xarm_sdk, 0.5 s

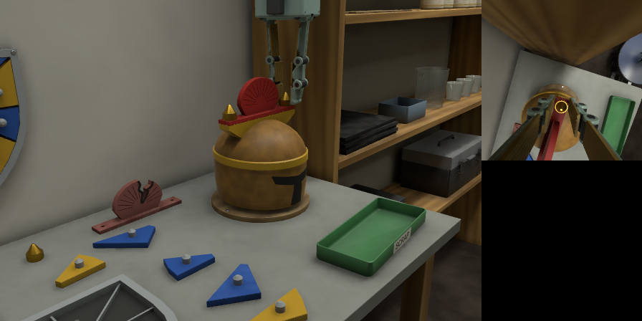R 705 441 237, 0 0 -100, -99 -17 0, 33. Camera 49 1241 420, 68 -67 -32, -71 -71 -3
arm.set_servo_cartesian([705.3, 440.7, 236.9, 179.9, 0.3, -80.1])
arm.set_gripper_position(160)

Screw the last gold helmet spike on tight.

arm.set_servo_cartesian([709.6, 444.6, 237.1, 179.9, 0.0, -36.0])
